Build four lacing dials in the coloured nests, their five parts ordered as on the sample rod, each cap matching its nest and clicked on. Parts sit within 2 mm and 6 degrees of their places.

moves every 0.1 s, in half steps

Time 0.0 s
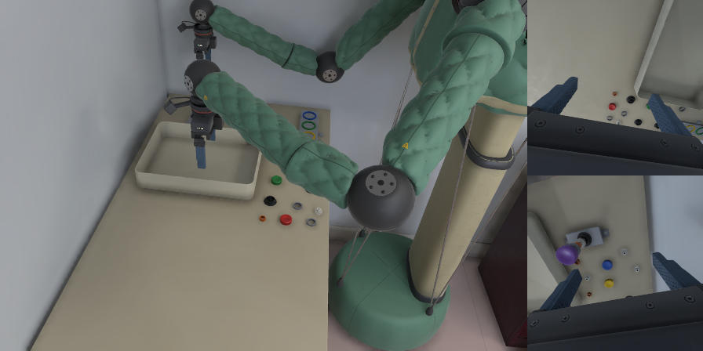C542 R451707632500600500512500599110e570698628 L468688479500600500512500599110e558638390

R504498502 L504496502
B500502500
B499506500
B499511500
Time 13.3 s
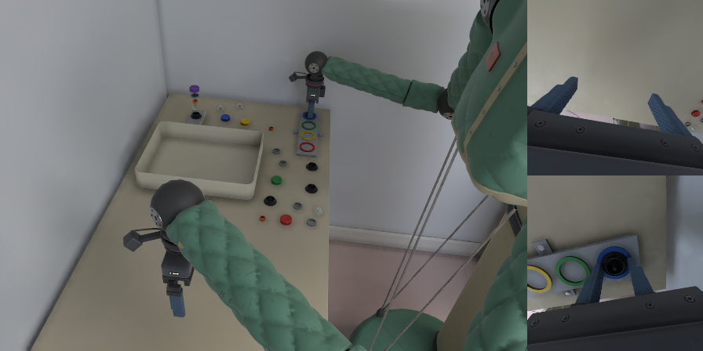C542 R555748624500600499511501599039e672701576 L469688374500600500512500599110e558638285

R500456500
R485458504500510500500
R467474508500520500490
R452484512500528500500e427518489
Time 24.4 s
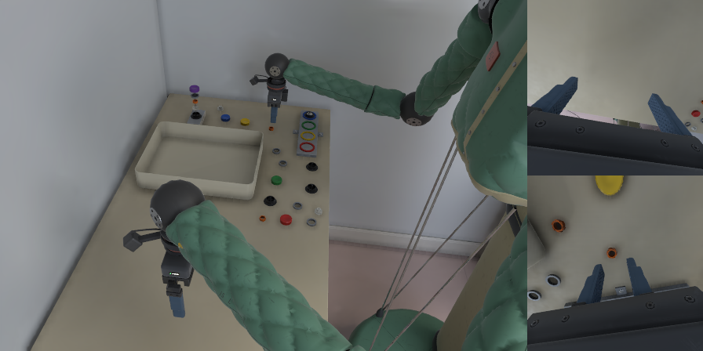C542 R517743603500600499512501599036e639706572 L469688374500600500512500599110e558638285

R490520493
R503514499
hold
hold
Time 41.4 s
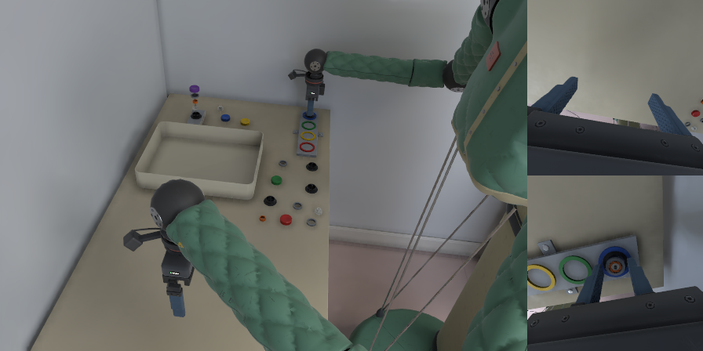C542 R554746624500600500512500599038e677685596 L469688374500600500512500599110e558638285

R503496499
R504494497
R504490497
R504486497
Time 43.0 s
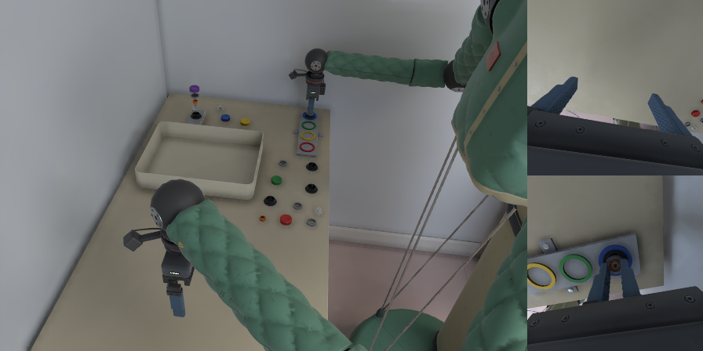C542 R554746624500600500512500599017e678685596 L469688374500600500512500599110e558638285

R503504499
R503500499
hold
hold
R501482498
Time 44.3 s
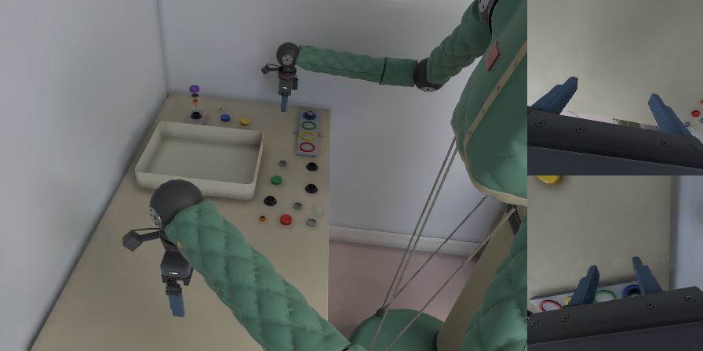C542 R525741622500600500512500599052e650687598 L468688374500600500512500599110e558638285

R402492492e386512482
R402494492
R400498491
R401498494
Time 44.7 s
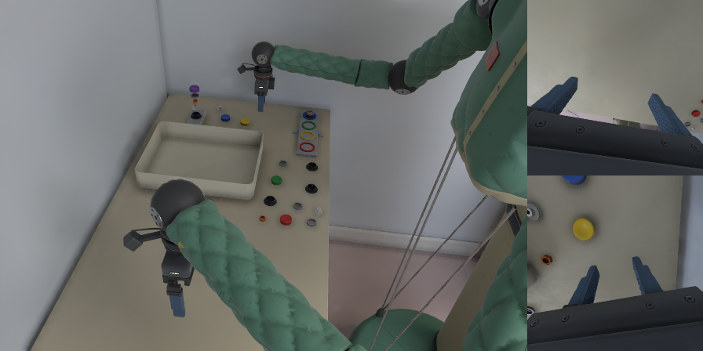C542 R503740620500600500512500599052e627688595 L469688374500600500512500599110e558638284

R400498491
R399500493
R403502493
R417506493
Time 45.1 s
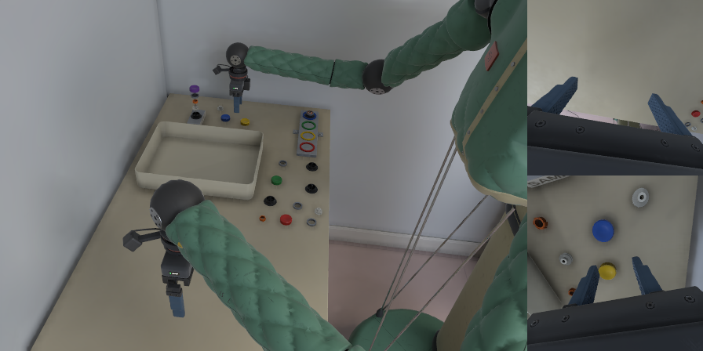C542 R481741618501600499512500599052e605686589 L469688374500600500512500599110e559638284

R432512493
R463518498
R492520498
R504510500
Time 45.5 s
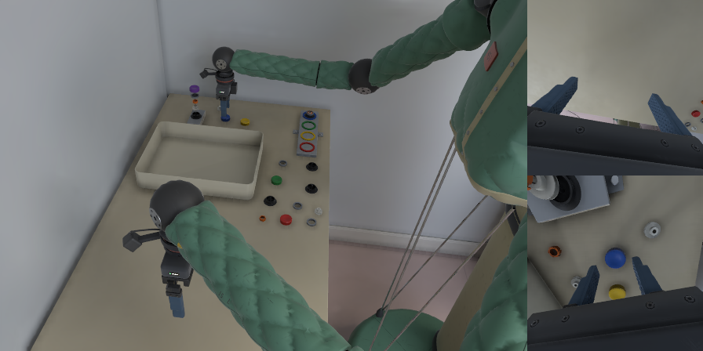C542 R471745617500600500512500599052e594684586 L469688374500600500512500599110e559638284

hold
R502498501
hold
R502502501
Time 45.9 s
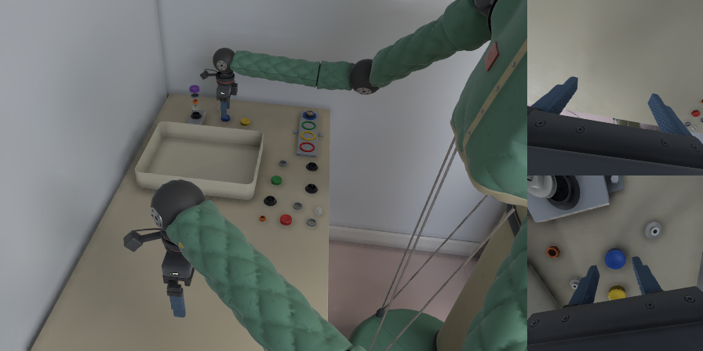C542 R471746617500600500511500599052e594684585 L469688374500600500512500599110e559638284

R502516501
R504532500
R503530499
R503518499
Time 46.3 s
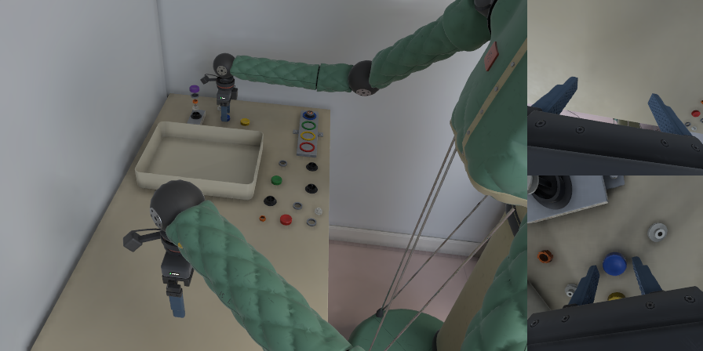C542 R471751617500600500512500599052e594685584 L469688374500600500512500599110e559638284

R503506499
R503500499
R502498501500500500469
hold
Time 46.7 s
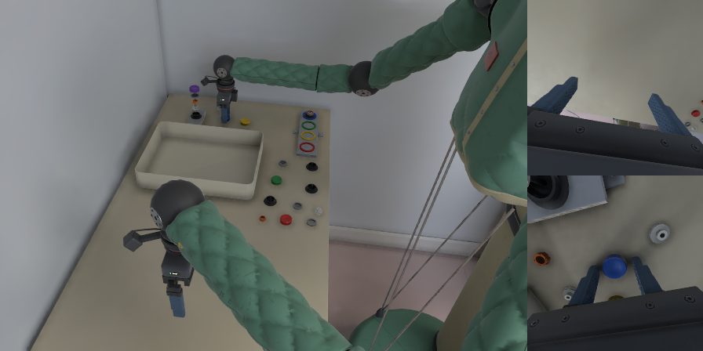C542 R471753617500600500512500599052e594685584 L469688374500600500512500599110e559638284

hold
hold
hold
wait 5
R504482500
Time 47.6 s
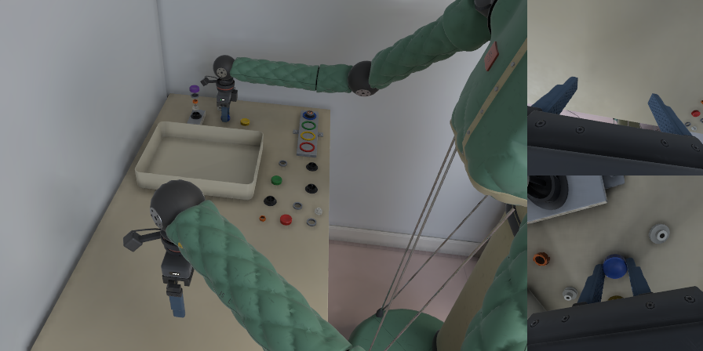C542 R471753617500600500512500599035e593685584 L469688374500600500512500599110e559638284

R506464501
R521450502
R543444503499502497500
R571450506
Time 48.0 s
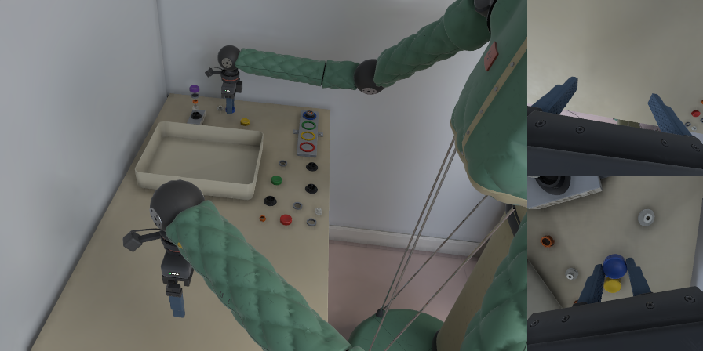C542 R476744618501600500512500599035e599685587 L469688374500600500512500599110e559638284

R590464506498500495500
R601478507
R601486507498500495500
R605492509498500495500
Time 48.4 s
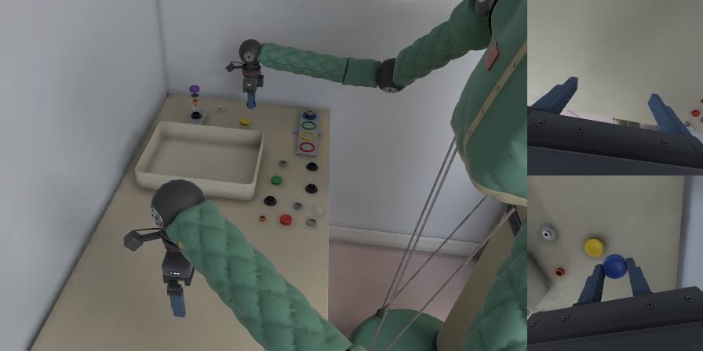C542 R496738620503600500512500599035e619687594 L469688374500600500512500599110e559638284

R604494506498500495500
R604498506498500495500
R604498506498500495500
R604498506498500495500
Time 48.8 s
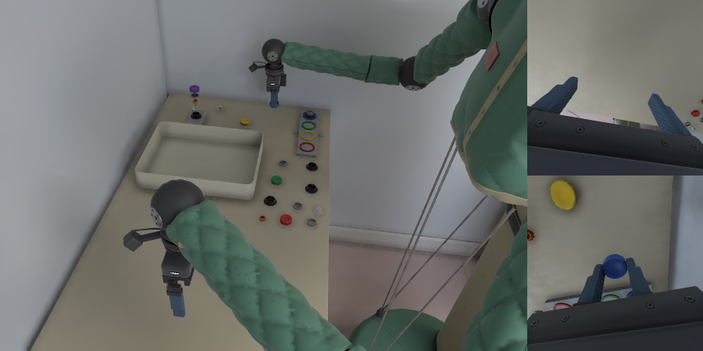C542 R521738622507600498512501599035e640686599 L469688374500600500512500599110e559638284

R601500507500500496500
R597500507500500496500e572494504
R589502504498500495500
R576502504499500493500
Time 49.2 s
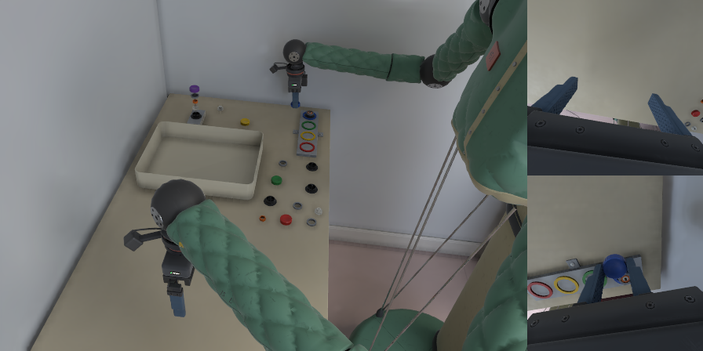C542 R541738624511599498512501599035e658684600 L469688374500600500512500599110e559638284

R564502502
R550506502500500496500
R539510501
R527512500
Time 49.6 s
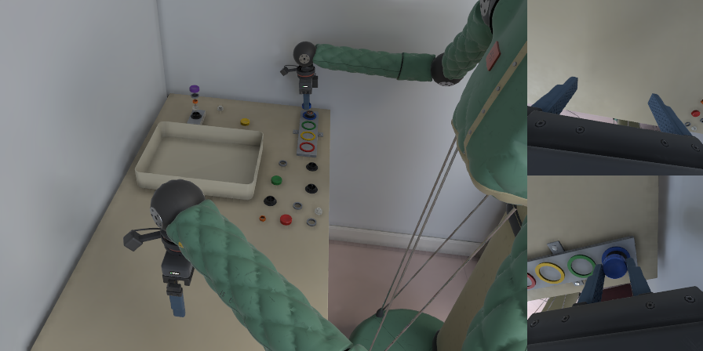C542 R551740625513599498512500599035e668682601 L469688374500600500512500599110e558638285

R517516497
R508510497
hold
hold
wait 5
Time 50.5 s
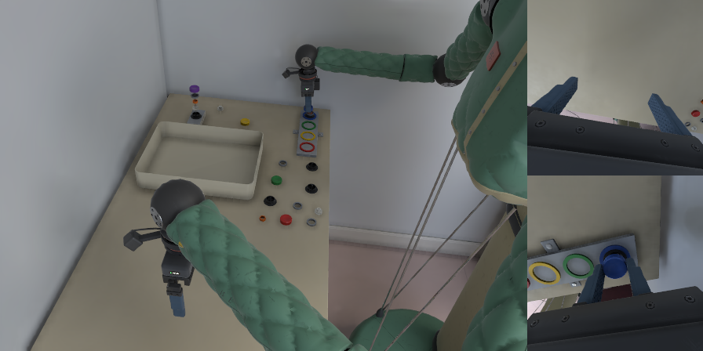C542 R553743624513599498512500599035e670682600 L469688374500600500512500599110e558638285

R502500496
R504504495
R508506497
R507506499
